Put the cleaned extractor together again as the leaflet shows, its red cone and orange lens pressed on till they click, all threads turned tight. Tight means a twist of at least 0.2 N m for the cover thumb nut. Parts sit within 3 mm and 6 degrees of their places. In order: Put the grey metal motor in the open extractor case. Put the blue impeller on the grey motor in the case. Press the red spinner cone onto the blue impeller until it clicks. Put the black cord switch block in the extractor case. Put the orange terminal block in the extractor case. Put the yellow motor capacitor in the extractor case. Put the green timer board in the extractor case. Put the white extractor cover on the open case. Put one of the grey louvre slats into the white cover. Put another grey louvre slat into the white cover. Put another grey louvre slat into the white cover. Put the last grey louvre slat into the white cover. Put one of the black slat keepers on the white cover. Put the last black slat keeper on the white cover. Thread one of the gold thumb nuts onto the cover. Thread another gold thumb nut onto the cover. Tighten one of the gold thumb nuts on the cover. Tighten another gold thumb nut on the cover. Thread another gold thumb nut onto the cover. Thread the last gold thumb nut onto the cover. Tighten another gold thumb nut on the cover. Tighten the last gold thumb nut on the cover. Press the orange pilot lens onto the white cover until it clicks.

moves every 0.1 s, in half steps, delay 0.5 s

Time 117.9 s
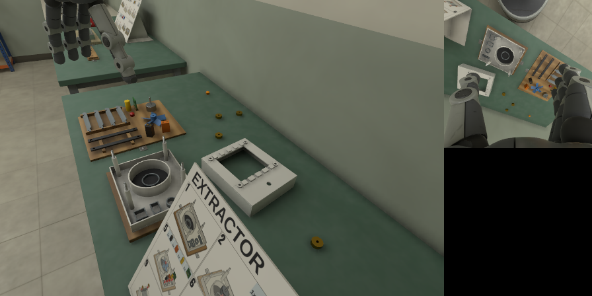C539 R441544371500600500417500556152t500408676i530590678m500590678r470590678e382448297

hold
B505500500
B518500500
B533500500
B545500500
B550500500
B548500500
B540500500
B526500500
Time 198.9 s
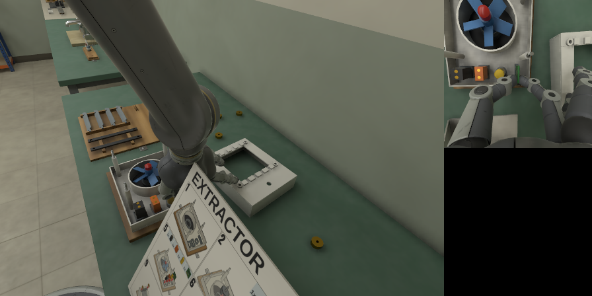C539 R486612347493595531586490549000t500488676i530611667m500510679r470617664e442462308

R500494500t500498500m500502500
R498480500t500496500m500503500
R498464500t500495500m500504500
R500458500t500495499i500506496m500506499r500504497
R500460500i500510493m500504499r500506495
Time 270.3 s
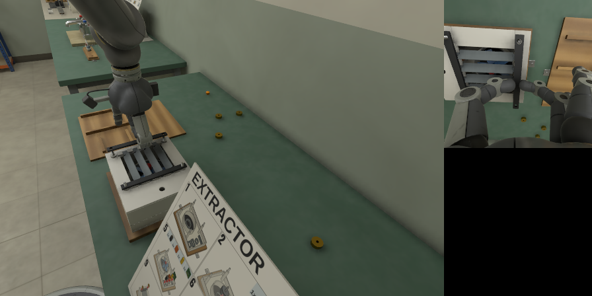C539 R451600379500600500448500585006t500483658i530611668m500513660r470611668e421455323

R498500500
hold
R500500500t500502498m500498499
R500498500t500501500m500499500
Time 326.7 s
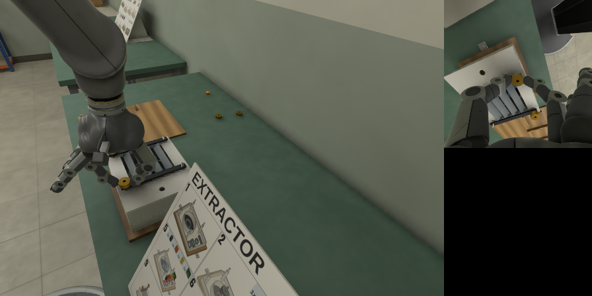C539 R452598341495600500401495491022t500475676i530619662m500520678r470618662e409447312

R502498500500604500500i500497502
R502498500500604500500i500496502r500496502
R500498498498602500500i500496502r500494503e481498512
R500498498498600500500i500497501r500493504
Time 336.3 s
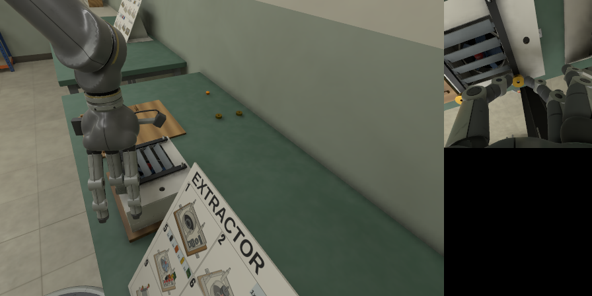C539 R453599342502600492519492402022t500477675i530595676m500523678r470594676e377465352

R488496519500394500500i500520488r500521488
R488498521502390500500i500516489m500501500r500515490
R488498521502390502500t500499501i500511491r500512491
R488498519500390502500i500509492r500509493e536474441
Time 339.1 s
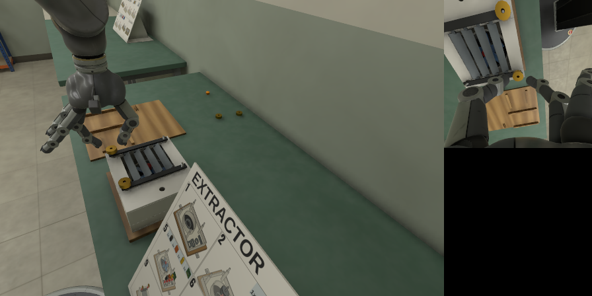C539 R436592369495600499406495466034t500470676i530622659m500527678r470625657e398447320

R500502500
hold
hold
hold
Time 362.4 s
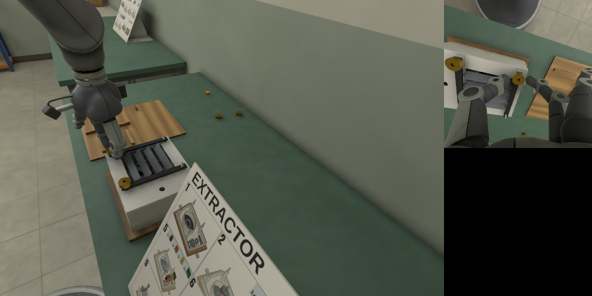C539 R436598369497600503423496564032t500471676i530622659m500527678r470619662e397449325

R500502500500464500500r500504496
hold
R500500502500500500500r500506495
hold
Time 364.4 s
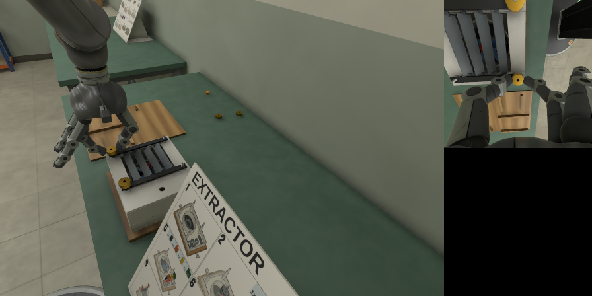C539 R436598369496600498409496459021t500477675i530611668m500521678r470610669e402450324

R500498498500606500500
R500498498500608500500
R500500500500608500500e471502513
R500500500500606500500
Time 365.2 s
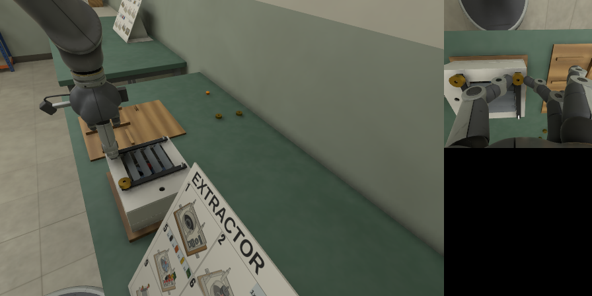C539 R436598369499600504463496593021t500477675i530607671m500521678r470603673e394449326

R500498500500606502500
R500498502500606500500e446524535
R500500502500608500500
R500500502500606500500
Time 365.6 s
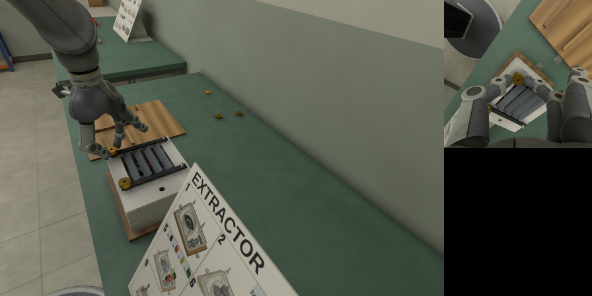C539 R436598369502600504543495590021t500477675i530608670m500521678r470602674e387450330

R500500500500606500500e439540546
R500498500500606500500
R500498502500606500500t500512496r500506496
R500500502500606500500
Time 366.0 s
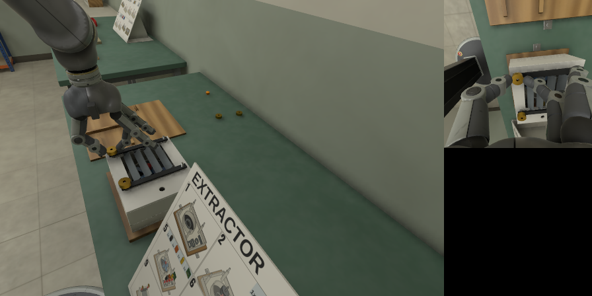C539 R436598369504600502592496539021t500476675i530608670m500521678r470602674e377454337

R502500502500606500500
R502498500500606500500e457564546
R502498500500606500500
R502500500500608500500
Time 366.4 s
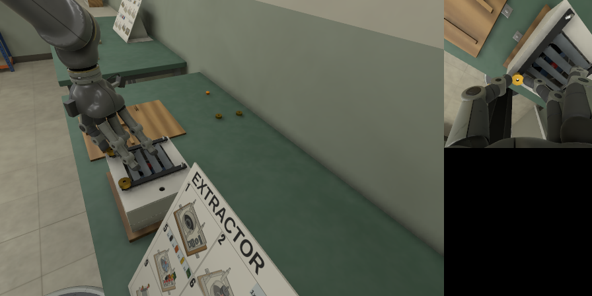C539 R436598369504600498587496450021t500476675i530608670m500520678r470602674e364462346

R502500500502608502500
R502498500502582502500
R502498500500538500500
hold
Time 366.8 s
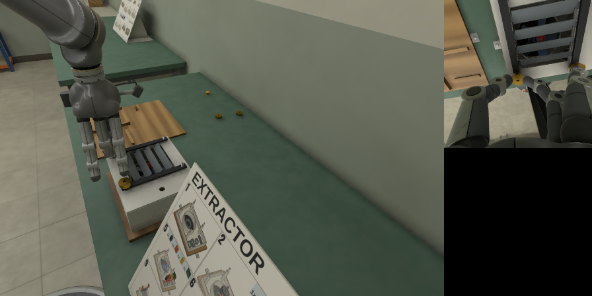C539 R436598369501600496523496403021t500477675i530608670m500521678r470603674e353475357

hold
R502498498500490502500t500508497m500486495r500504497
R502498498500478500500t500503499m500495499r500502499
R500498498500446500500t500499500m500501500r500501500
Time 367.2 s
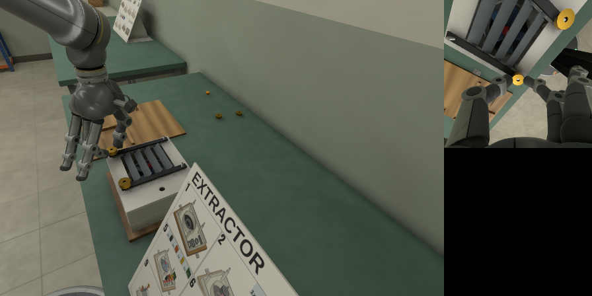C539 R436598369498600497455496411021t500477675i530608670m500521678r470603674e347488364

R500498498500414500500t500497500m500502500
R502500498500402500500t500496500m500503499
R500500498500400500500t500496500m500503499r500499500
R496500500500400500500t500496500i500503498m500503500r500504498
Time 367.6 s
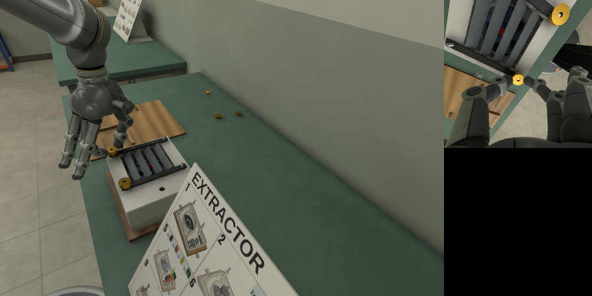C539 R436598369498600497447496415021t500477675i530608670m500521678r470603674e347489364

R496500500500402498500t500498500i500507495r500510493
R500498500500402498500t500498500i500507495r500515490
R500498498500402500500i500506495r500516488
R500500498500404500500i500506495r500512491
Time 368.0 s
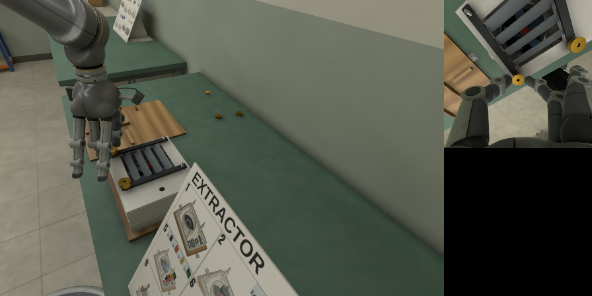C539 R436598369500600496501496400025t500475675i530608670m500524678r470603673e352479359

R500500498500404498500r500507494e544462460
R498498500500402498500i500507494r500505496
R498500500500402500500r500503497
R500500498500404500500r500502498
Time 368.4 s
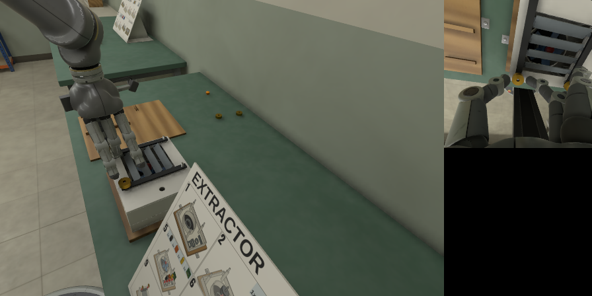C539 R436598369503600498570496429031t500472675i530613667m500526678r470611668e360466350

R502500498500404498500r500502498
R500504498503402494500r500504496
R500506498505408494500e539484468
R500504498504444496500
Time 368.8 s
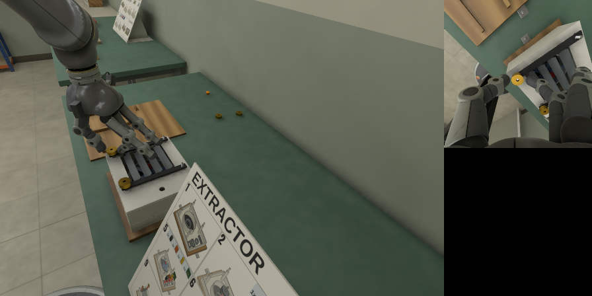C539 R435598369505600501600495496032t500471675i530615665m500527678r470623659e371457340

hold
Rr500504496
Rr500503497
Rt500503501i500509492m500496500
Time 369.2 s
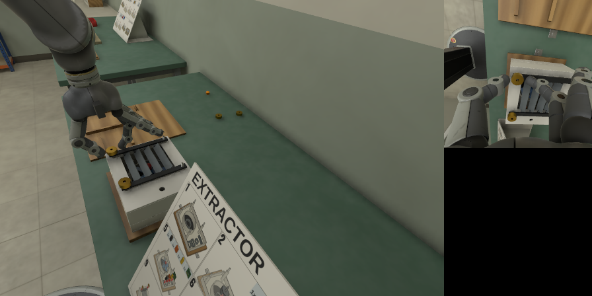C539 R436598369505600505575493566032t500471675i530615665m500527678r470622659e383451332

Rt500504501m500495500
Rm500495500
Rt500505500m500495500
Rt500501500m500495500
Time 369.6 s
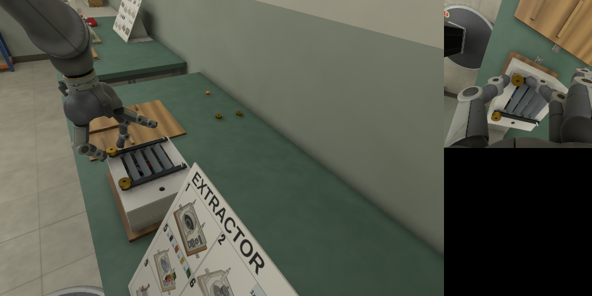C539 R435599369505600508556491582032t500471675i530615665m500527678r470622659e386450329

Rt500508497i500504497m500489496r500502498
Rt500515494i500500499m500478490r500499501
Rt500522491i500496503m500469485r500495504
R500498500500506500500i500492506r500492506
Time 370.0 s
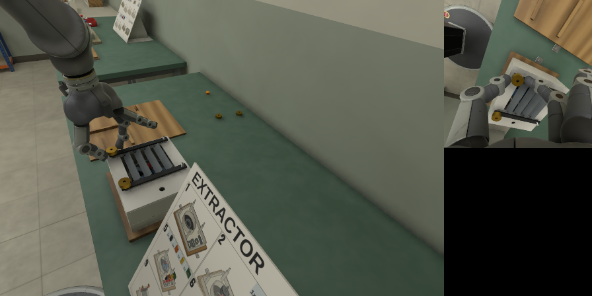C539 R436599369505600508557491582025t500474676i530619662m500523678r470621660e386450329

R498498500500542500500t500521492i500492506m500469486r500492506
R498498500500580500500i500492506r500492506
R498498502500598500500i500492505r500492505e442522536
R500498502500600500500i500492505m500469485r500494504
R500498502500600500500i500492505r500498501
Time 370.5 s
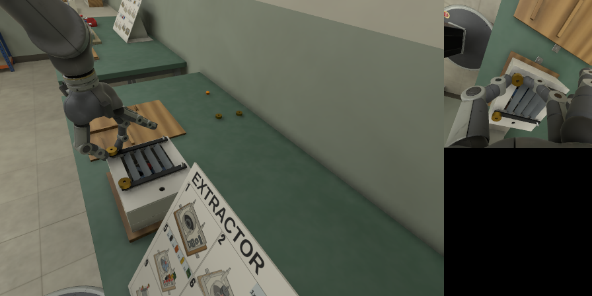C539 R436599369505600508557491582021t500476676i530619662m500520678r470619662e386450329

R500500500500600500500i500492505r500496502
R500500500500600500500e433550552
R500498502500600500500
R500498502500600500500r500496502
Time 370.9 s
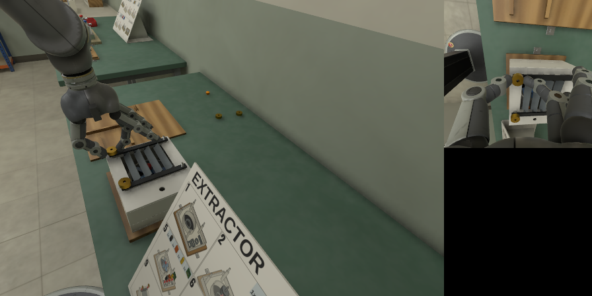C539 R436599369507600505585491552020t500477675i530611668m500520678r470611668e378453334

R502500502500592500500
R500500500500556500500r500496502
R500500500500520500500
Rr500497501
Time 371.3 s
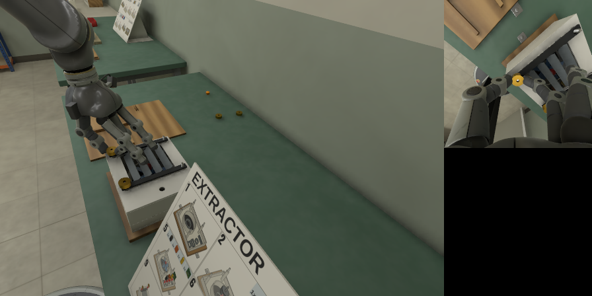C539 R435599369508600499597492479020t500477675i530602674m500520678r470605672e364461345

hold
Rr500497501
hold
hold
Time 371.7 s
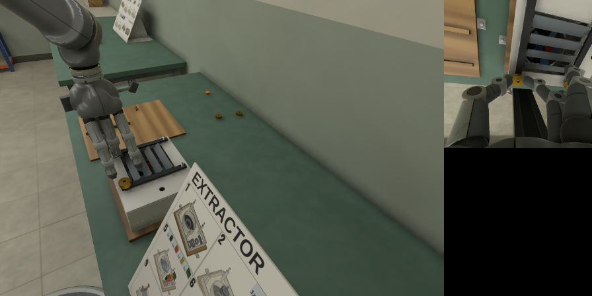C539 R436599370505600494559492420020t500477675i530599675m500521678r470600674e355472353

R498500498500512500500
R498500498500524500500
R496500498498528500500
R494500497498526502500
R494500497500516502500
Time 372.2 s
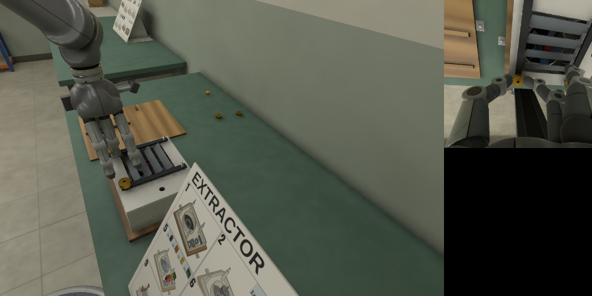C539 R436599370505600494558492419020t500477675i530599675m500520678r470596676e355472354

hold
hold
hold
hold
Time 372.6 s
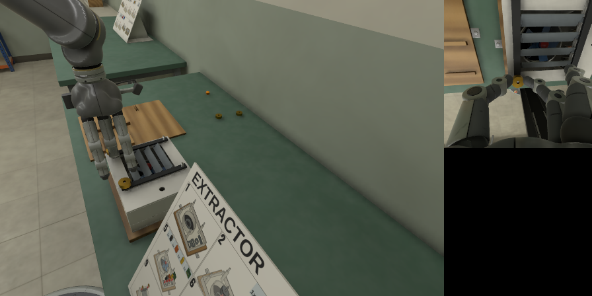C539 R436599370505600493543491410019t500478675i530599675m500520678r470596676e353475356

R492498495t500509497m500483494
Rt500500499m500499500
R492496497t500499500m500501500
R492492497t500498500m500502500
R496478498t500497500m500502499
R500462498t500494500i500507496m500504499r500508496
R502444498t500495500i500514491r500517491
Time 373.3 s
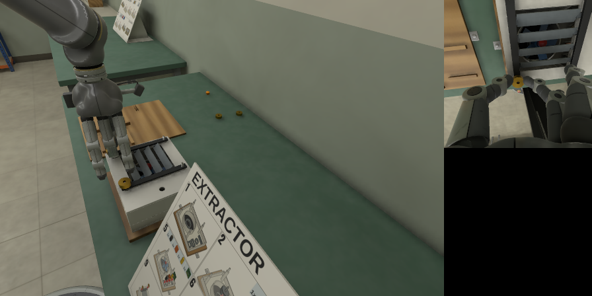C539 R437599370504600493539492408019t500478675i530599675m500520678r470596676e353475356

R500434498i500519487r500517490
R500440498i500517487r500516489
R500454500i500512490r500513490
R502474500i500507494r500511491
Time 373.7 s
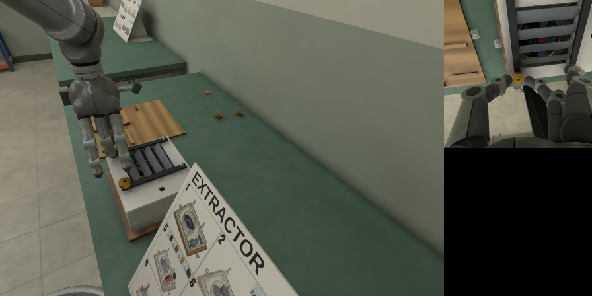C539 R435596370504600493539492408024t500476675i530599675m500523678r470596676e352474355

Ri500504497r500507494
Ri500503498r500504497
hold
R500500500
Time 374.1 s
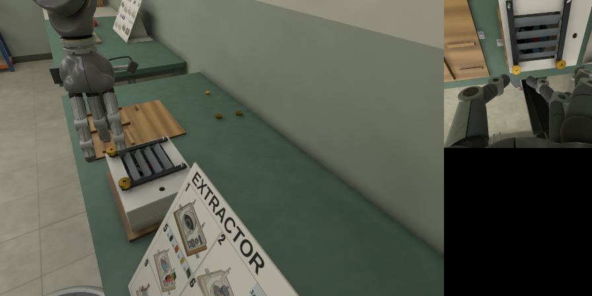C539 R435583369504600493539492408033t500471676i530616664m500527678r470613666e350469347

hold
B500500501
B500500508
B500500517
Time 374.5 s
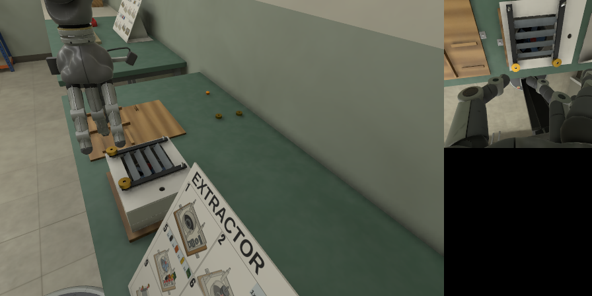C539 R436580369503600493539492408033t500471676i530624657m500527678r470624657e349467346

R498500500 B500500526
R498500502 B500500535
B500500543
B500500550
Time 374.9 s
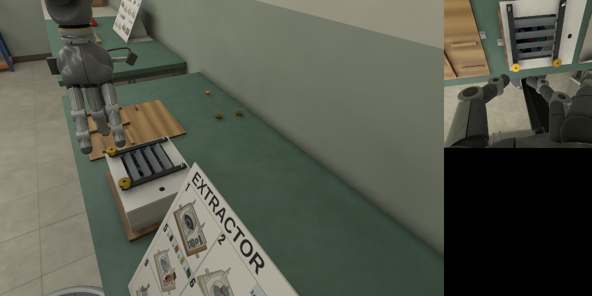C539 R435580369503600492540492409033t500471676i530625657m500527678r470625657e349468346

R498500500 B500500557
B500500564
B500500569
B500500573
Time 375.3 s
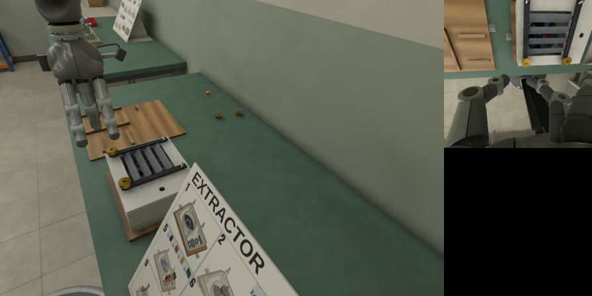C539 R429580374504600493546492412033t500471676i530625657m500527678r470625657e345468344

B500500576
B500500578
B500500580
B500500581
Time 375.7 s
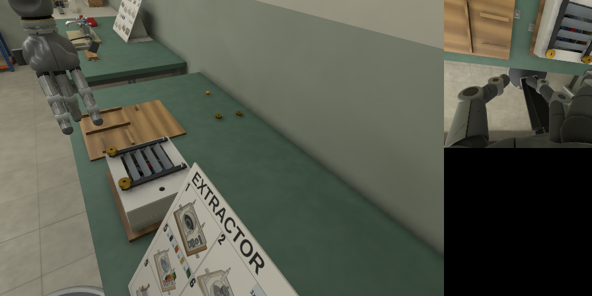C539 R409580383505600494563492422033t500471676i530625657m500527678r470625657e334468338

B500500581
B500500579
B500500577
B500500573
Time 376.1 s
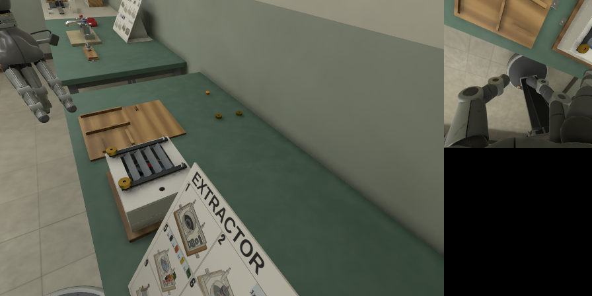C539 R384580389507600495579492439033t500471676i530625657m500527678r470625657e322468328

B500500569
B500500563
B500500558
B500500551
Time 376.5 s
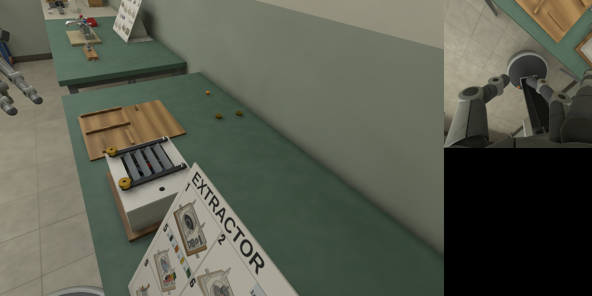C539 R358580388508600497591492460033t500471676i530625657m500527678r470625657e312468314

B500500543
B500500535
B500500527
R503500501 B500500518
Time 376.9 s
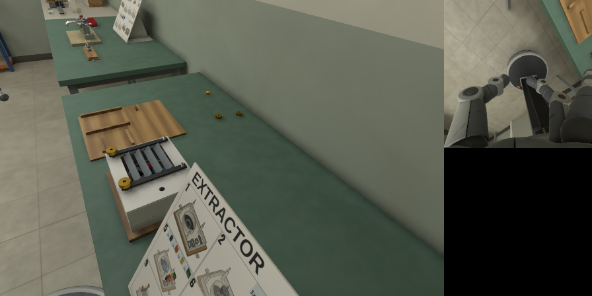C539 R336580383508600498598492480033t500471676i530625657m500527678r470625657e307468300

B500500509
B503500502
B512500500
B523500499
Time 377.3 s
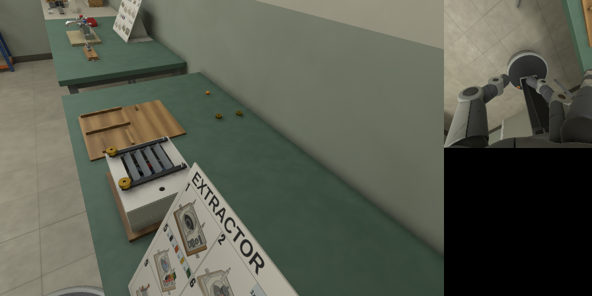C539 R325580378508600499599492491033t500471676i530625657m500527678r470625657e305468291

B535500499
B545500499
B552500500
B558500500
